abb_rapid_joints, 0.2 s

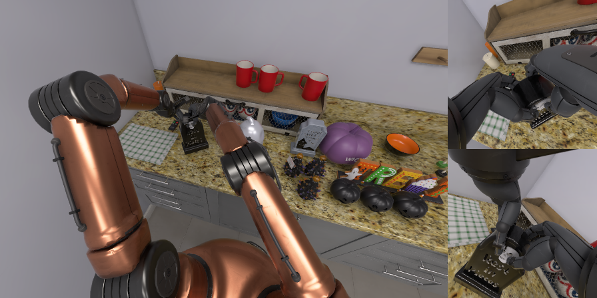R joints -46 85 -32 38 52 26 -25, 594 332 1138, 2 34 -94, 80 56 22, 44, tips 12 12 104, 17 68 105, 3 68 105, -11 69 102. L joints 22 33 0 91 -16 17 36, 579 359 1130, 12 -43 -89, -75 -63 20, 44, tips 12 -9 104, 17 -65 105, 3 -67 106, -11 -68 102. Torso joints 284. Camera 55 23 1668, 61 18 -77, 28 -96 0
T_ROB_R: MoveAbsJ [-46.0,85.0,-31.7,38.3,52.5,26.2,-25.3], vmax, fine, tool0;
T_ROB_R: g_MoveTo 44.0;
T_ROB_R: Set_thumb [12.4,11.6,104.3];
T_ROB_R: Set_index [17.3,68.3,105.2];
T_ROB_R: Set_middle [3.3,68.1,104.6];
T_ROB_R: Set_ring [-11.0,68.8,101.9];
T_ROB_L: MoveAbsJ [22.1,33.4,-0.3,90.9,-16.5,17.1,35.9], vmax, fine, tool0;
T_ROB_L: g_MoveTo 43.8;
T_ROB_L: Set_thumb [11.9,-9.5,104.4];
T_ROB_L: Set_index [17.0,-65.3,104.9];
T_ROB_L: Set_middle [3.0,-66.5,105.6];
T_ROB_L: Set_ring [-10.8,-67.8,101.8];
Set_torso [284.1];

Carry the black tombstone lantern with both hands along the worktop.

T_ROB_R: MoveAbsJ [-45.3,87.4,-30.3,37.4,53.1,24.2,-26.9], vmax, fine, tool0;
T_ROB_R: g_MoveTo 29.0;
T_ROB_R: Set_thumb [12.8,28.7,101.4];
T_ROB_R: Set_index [17.6,59.2,104.5];
T_ROB_R: Set_middle [3.9,59.6,102.5];
T_ROB_R: Set_ring [-10.4,64.7,101.5];
T_ROB_L: MoveAbsJ [23.2,35.7,-0.4,90.7,-16.4,14.9,35.4], vmax, fine, tool0;
T_ROB_L: g_MoveTo 28.6;
T_ROB_L: Set_thumb [17.2,-28.7,102.2];
T_ROB_L: Set_index [16.9,-60.6,104.3];
T_ROB_L: Set_middle [3.4,-58.5,103.3];
T_ROB_L: Set_ring [-10.6,-64.6,101.4];
